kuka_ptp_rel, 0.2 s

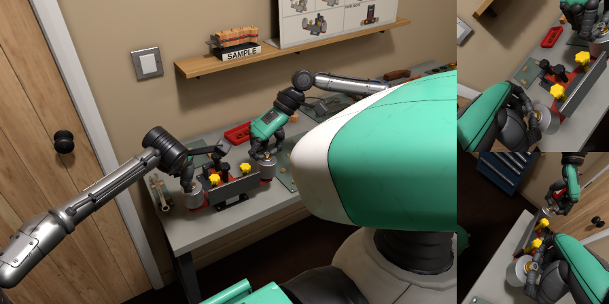R joints 106 51 -87 102 118 -67 -39, 475 -87 128, 1 -1 -100, 4 100 -1, 7, tips 18 31 106, 18 62 108, 6 44 70, -10 41 62, -21 40 57. L joints 132 60 -112 124 81 -59 46, 478 134 134, 0 0 -100, -92 38 0, 2, tips 17 -35 105, 18 -59 106, 7 -44 65, -10 -41 58, -22 -41 53. Torso joints 219. Base. Camera -24 263 627, 71 -34 -62, -46 -88 -5

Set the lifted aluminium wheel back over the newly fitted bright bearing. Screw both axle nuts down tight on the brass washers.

R: PTP_REL {A1 5.13, A2 4.25, A3 -5.46, A4 8.81, A5 -12.20, A6 8.38, A7 26.32}
R: GRIP(0.0)
R: SET_middle({middle_x 0.0, middle_y 0.0, middle_z -1.0})
R: SET_ring({ring_x 0.0, ring_y 0.0, ring_z -1.1})
R: SET_little({little_x -0.5, little_y 0.1, little_z -1.6})
L: PTP_REL {A1 -4.17, A2 1.32, A3 2.80, A4 -5.67, A5 15.26, A6 4.36, A7 -31.32}
L: GRIP(0.0)
L: SET_middle({middle_x 0.0, middle_y -1.0, middle_z -1.0})
L: SET_ring({ring_x 0.2, ring_y -0.6, ring_z -1.6})
L: SET_little({little_x -0.3, little_y -0.3, little_z -1.4})
SET_torso({t1 1.0})
